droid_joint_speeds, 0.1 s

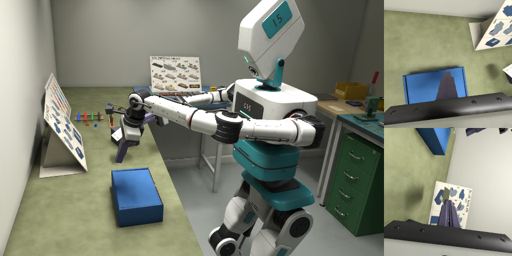R joints 135 115 -145 126 46 -19 -65, 506 -390 991, 94 20 -29, 29 4 96, 0. L joints 97 2 -88 50 94 -76 46, 633 -43 999, 23 -27 -94, -6 -96 26, 0. Torso joints 344. Base. Camera 812 1060 1564, -36 -86 -36, -93 36 6

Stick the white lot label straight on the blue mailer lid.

[-0.34, -0.56, -0.08, 0.16, -2.05, -0.03, 2.36, 1.00, 0.01, -0.01, 0.00, -0.02, 0.00, -0.01, -0.01, 1.00, -0.005, 0.000, 0.000, 0.00]
